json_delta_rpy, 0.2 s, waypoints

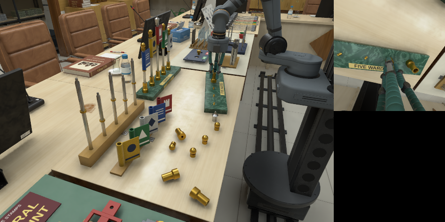R 465 41 64, 0 -1 -100, 90 -43 0, 21. Base. Camera 305 1204 535, 29 -81 -52, -94 -35 0

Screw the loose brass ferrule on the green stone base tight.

{"arm": {"position": {"x": -0.5, "y": 0.4, "z": -0.9}, "rotation": {"roll": 0.0, "pitch": 0.0, "yaw": -17.7}, "grip": 0.13}, "base": {"forward": 0.0, "left": -0.4, "turn_left": 0.0}}
